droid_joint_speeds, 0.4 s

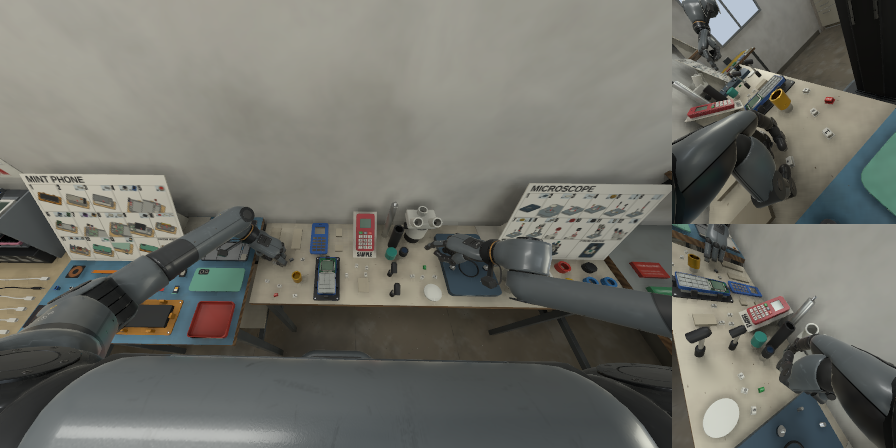R joints 17 96 -70 119 20 -6 50, 417 -327 133, -1 1 -100, 83 56 0, 0, tips 36 77 94, 30 110 121, 6 40 65, -13 37 60. L joints 23 46 -45 79 92 -66 -91, 464 227 10, 1 -1 -100, 23 97 -1, 9, tips 18 -28 107, 26 -64 109, 6 -44 75, -13 -40 67. Torso joints 774. Base. Camera 122 1 757, 56 1 -83, 2 -100 0

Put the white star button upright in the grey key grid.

[0.00, 0.00, 0.00, 0.00, 0.00, 0.00, 0.00, 1.00, 0.000, 0.000, 0.000, 0.000, 0.000, 0.000, 0.000, 0.000, 0.000, 0.000, 0.000, 0.000, 0.01, -0.06, -0.01, -0.10, -0.01, 0.02, -0.06, 0.91, 0.000, 0.000, 0.000, 0.000, 0.000, 0.000, 0.000, 0.000, 0.000, 0.000, 0.000, 0.000, 0.000, 0.000, 0.000, 0.000]
